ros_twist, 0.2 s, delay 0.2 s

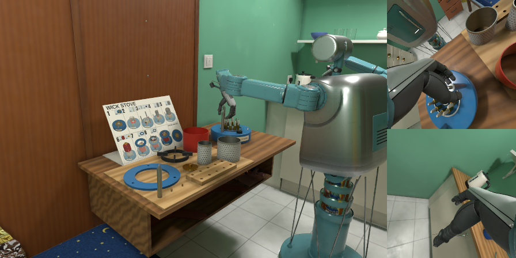R 424 -521 283, 0 0 -100, 88 -48 0, 96, tips 15 -12 123, 21 106 124, 4 106 125. L 571 250 168, 35 14 -93, 86 34 38, 33, tips 15 -23 124, 22 -71 125, 4 -71 125. Base. Camera -561 1283 538, 77 -56 -29, -58 -81 2

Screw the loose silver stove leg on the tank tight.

right_twist: {linear: {x: 0.000, y: 0.000, z: 0.000}, angular: {x: 0.00, y: 0.00, z: 0.00}}
right_gripper: {position: 0.096}
right_thumb: {thumb_x: 0.000, thumb_y: 0.000, thumb_z: 0.000}
right_index: {index_x: 0.000, index_y: 0.000, index_z: 0.000}
right_middle: {middle_x: 0.000, middle_y: 0.000, middle_z: 0.000}
left_twist: {linear: {x: 0.002, y: -0.011, z: -0.002}, angular: {x: 0.00, y: 0.00, z: 2.06}}
left_gripper: {position: 0.033}
left_thumb: {thumb_x: 0.000, thumb_y: 0.000, thumb_z: 0.000}
left_index: {index_x: 0.000, index_y: 0.000, index_z: 0.000}
left_middle: {middle_x: 0.000, middle_y: 0.000, middle_z: 0.000}
cmd_vel: {linear: {x: 0.000, y: 0.000}, angular: {z: 0.00}}
